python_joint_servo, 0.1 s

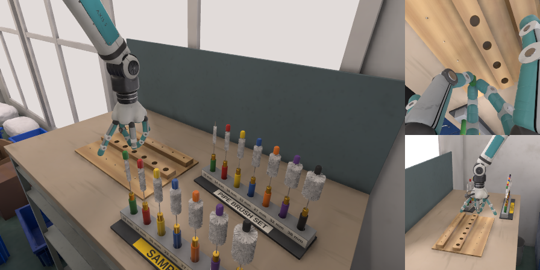R joints -27 40 109 0 31 96, 507 231 113, 0 0 -100, 36 -93 0, 9, tips 0 -11 146, 99 -32 139, 7 11 147, -8 11 146, -100 -32 140. Torso joints 841. Base. Camera 288 -454 517, 52 71 -47, 81 -58 2
arm.servo_j([-0.473, 0.705, 1.895, 0.008, 0.539, 1.670])
arm.gripper.move(0.009)
arm.move_thumb(0.000, -0.011, 0.146)
arm.move_index(0.099, -0.032, 0.139)
arm.move_middle(0.007, 0.011, 0.147)
arm.move_ring(-0.008, 0.011, 0.146)
arm.move_little(-0.100, -0.032, 0.140)
torso.move(0.841)
base.move(0.000, 0.000, 0.000)

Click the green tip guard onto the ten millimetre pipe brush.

arm.servo_j([-0.393, 0.673, 1.850, 0.007, 0.618, 1.617])
arm.gripper.move(0.000)
arm.move_thumb(0.000, -0.005, 0.143)
arm.move_index(0.092, -0.030, 0.144)
arm.move_middle(0.004, 0.005, 0.143)
arm.move_ring(-0.005, 0.007, 0.144)
arm.move_little(-0.097, -0.032, 0.141)
